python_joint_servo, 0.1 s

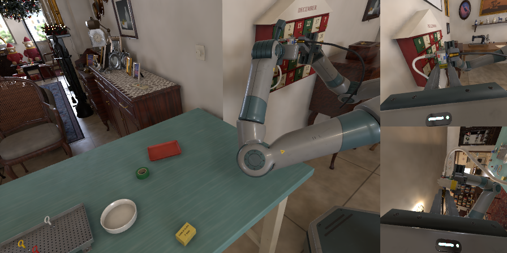R joints 57 5 -41 104 -54 42 -133, 479 201 420, -34 86 37, -18 33 -93, 11. L joints 46 56 -2 127 -68 64 -6, 509 221 385, 37 -91 -19, -92 -38 3, 24. Torso joints 599. Camera -71 964 580, 78 -35 -51, -46 -88 -9
right.servo_j([0.993, 0.086, -0.711, 1.820, -0.934, 0.726, -2.324])
right.gripper.move(0.011)
left.servo_j([0.799, 0.984, -0.027, 2.218, -1.183, 1.117, -0.104])
left.gripper.move(0.024)
torso.move(0.599)

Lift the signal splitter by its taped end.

right.servo_j([0.989, 0.081, -0.704, 1.811, -0.929, 0.736, -2.338])
right.gripper.move(0.009)
left.servo_j([0.793, 0.984, -0.020, 2.213, -1.178, 1.116, -0.106])
left.gripper.move(0.001)
